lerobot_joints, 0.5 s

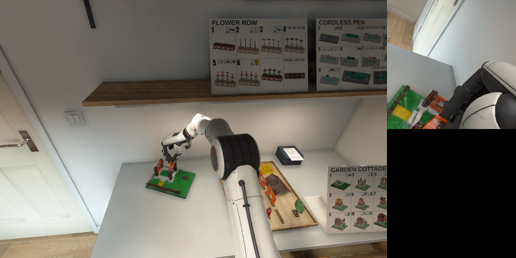R joints -5 46 69 31 61 -102, 772 203 148, 2 8 -100, 43 90 8, 0, tips 21 57 176, 33 75 178, 9 76 178, -15 61 79, -31 59 72. Torso joints 536. Base. Camera 32 149 823, 84 -7 -54, -9 -100 0
{"j1.pos": -4.6, "j2.pos": 46.4, "j3.pos": 69.3, "j4.pos": 30.9, "j5.pos": 61.0, "j6.pos": -102.3, "grip.pos": 0, "thumb_x.pos": 21.0, "thumb_y.pos": 57.1, "thumb_z.pos": 176.0, "index_x.pos": 33.2, "index_y.pos": 74.5, "index_z.pos": 178.4, "middle_x.pos": 8.8, "middle_y.pos": 76.1, "middle_z.pos": 177.5, "ring_x.pos": -14.7, "ring_y.pos": 61.2, "ring_z.pos": 79.4, "little_x.pos": -31.4, "little_y.pos": 59.3, "little_z.pos": 72.2, "t1.pos": 536.3, "forward.pos": 0.0, "left.pos": 0.0, "turn_left.pos": 0.0}

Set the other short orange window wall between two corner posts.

{"j1.pos": -4.7, "j2.pos": 47.1, "j3.pos": 68.8, "j4.pos": 31.1, "j5.pos": 60.7, "j6.pos": -102.4, "grip.pos": 0, "thumb_x.pos": 24.4, "thumb_y.pos": 84.8, "thumb_z.pos": 164.8, "index_x.pos": 30.0, "index_y.pos": 60.0, "index_z.pos": 172.2, "middle_x.pos": 7.9, "middle_y.pos": 64.7, "middle_z.pos": 172.1, "ring_x.pos": -15.0, "ring_y.pos": 61.6, "ring_z.pos": 79.0, "little_x.pos": -30.3, "little_y.pos": 59.2, "little_z.pos": 72.8, "t1.pos": 536.3, "forward.pos": 0.0, "left.pos": -0.1, "turn_left.pos": 0.0}
